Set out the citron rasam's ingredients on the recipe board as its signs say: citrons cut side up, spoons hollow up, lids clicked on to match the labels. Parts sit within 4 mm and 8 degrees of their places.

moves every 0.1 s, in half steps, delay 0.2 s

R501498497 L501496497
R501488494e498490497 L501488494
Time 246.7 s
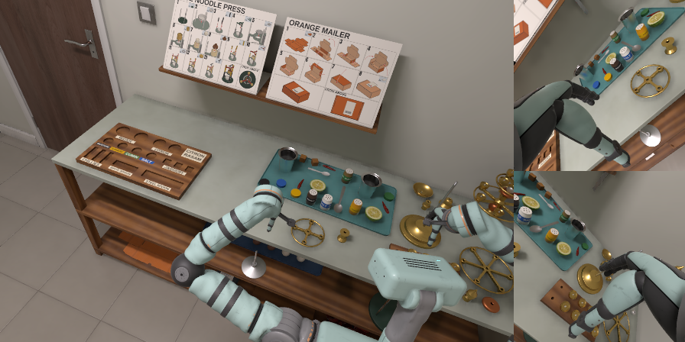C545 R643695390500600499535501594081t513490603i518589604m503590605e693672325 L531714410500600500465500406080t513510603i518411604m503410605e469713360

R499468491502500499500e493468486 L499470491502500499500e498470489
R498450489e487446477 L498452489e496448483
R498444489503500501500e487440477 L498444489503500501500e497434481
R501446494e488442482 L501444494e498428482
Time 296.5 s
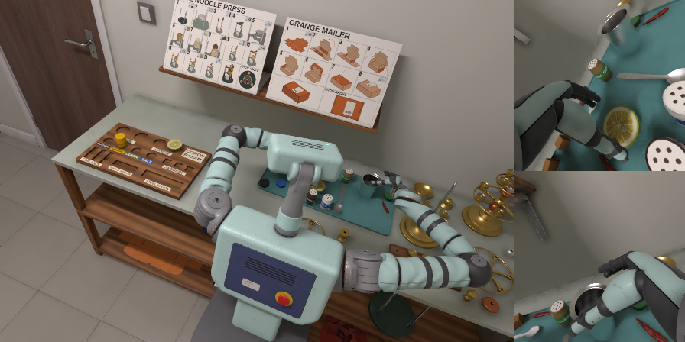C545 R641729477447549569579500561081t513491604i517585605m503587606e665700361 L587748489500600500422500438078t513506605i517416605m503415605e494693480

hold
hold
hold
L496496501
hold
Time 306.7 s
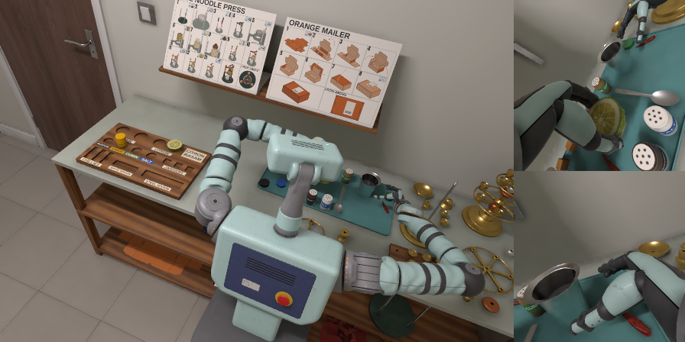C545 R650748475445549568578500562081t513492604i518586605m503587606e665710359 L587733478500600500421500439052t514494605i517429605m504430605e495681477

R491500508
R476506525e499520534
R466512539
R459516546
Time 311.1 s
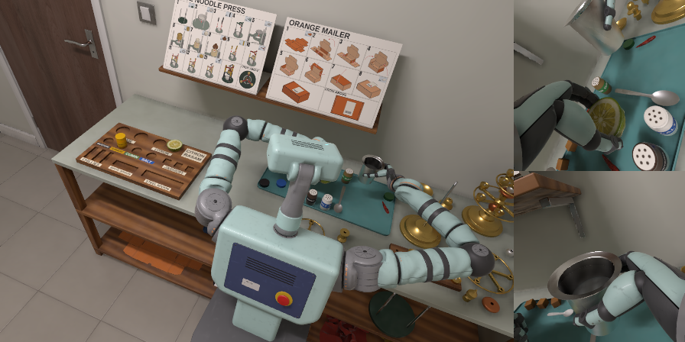C545 R628719478430548553561500579058t513500605i517570605m503570605e664691364 L587733478499600500421500439052t513494605i517429605m504430605e495681478

hold
hold
hold
hold
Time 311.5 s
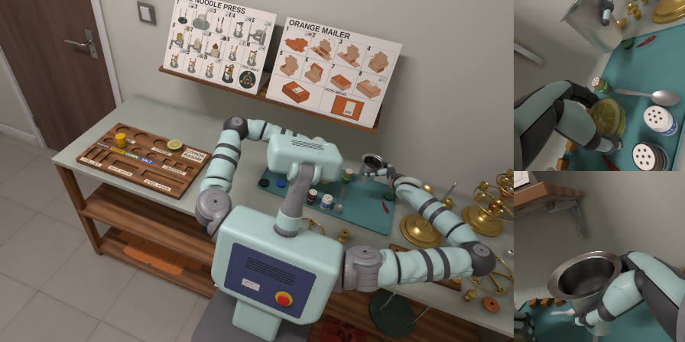C545 R627718477430548553560500580058t513500605i517570605m503570605e664691364 L587733478499600500421500439052t513494605i517429605m504430605e495681478

hold
hold
R496496498 B500501500
B499505500
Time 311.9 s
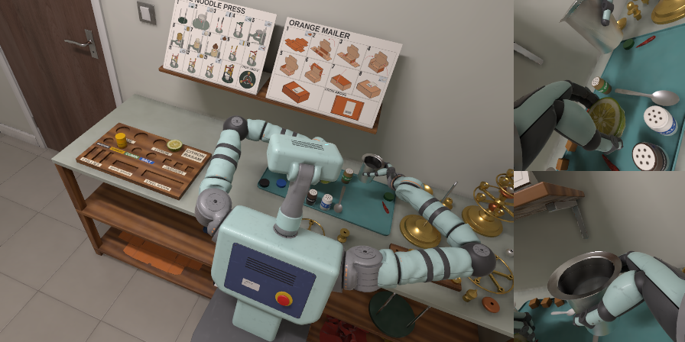C545 R627718477430548553560500580058t513500605i517570605m503570605e664691364 L587733478500600500421500439052t513494605i517429605m504430605e495681478

R494496499 B499512500
B499518500
B498524500
B497530500
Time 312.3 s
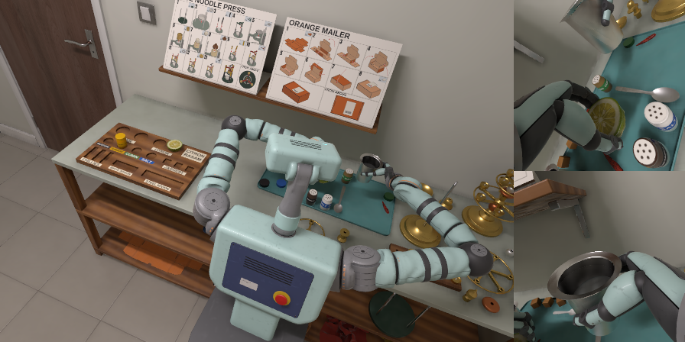C545 R623718478430548553560500580058t513500605i517570605m503570605e659691366 L583733479499600500421500439052t513494605i517429605m504430605e490681479

Rt501529498i500479497 B497536500
B496540500
B495545500
L496496498 B495550501
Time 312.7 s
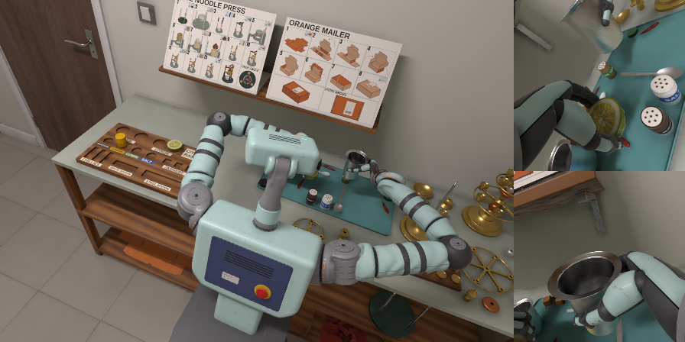C545 R606718484430548553560500580058t512500605i518570605m503571605e645691370 L566733485499600500421500439052t513494605i517429605m504430605e476681483

B495554501
B495558500
B495562500
B494565500
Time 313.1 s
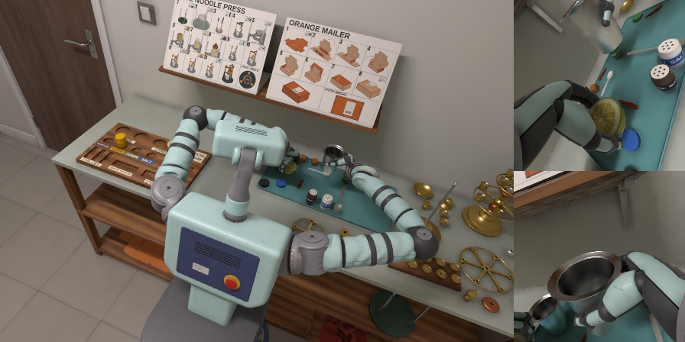C545 R585718490430548553560500580058t512500605i518570605m503571605e622691377 L545733491499600500421500439052t513494605i517429605m504430605e453681490

B493567500
B493569501
B493571501
B494571500
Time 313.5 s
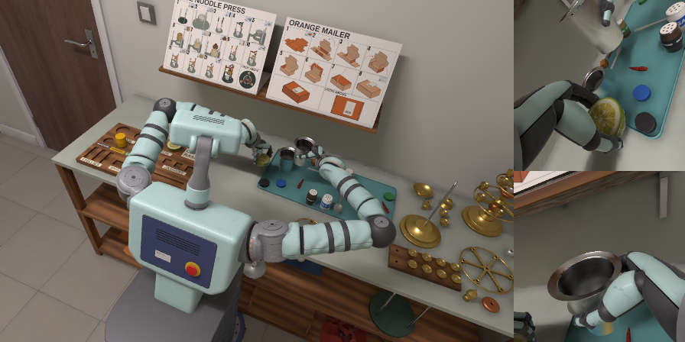C545 R557718499430548553560500580058t512500605i518570605m503571605e593691386 L517733499499600500421500439052t513494605i517429605m504430605e425681499

B494572500
B493572501
B493571501
B494570500
